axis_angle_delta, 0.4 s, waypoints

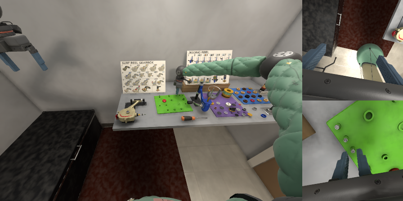R 883 -300 850, 0 0 -100, -96 26 0, 19. L 603 498 1233, 0 0 -100, 0 -100 0, 110. Base. Head -4 41. Camera 129 -4 1426, 75 -5 -66, -7 -100 0

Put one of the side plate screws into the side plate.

right position: -0.1 0.1 -1.1
left position: 0.0 0.0 0.0
base: 0.0 0.0 0.0
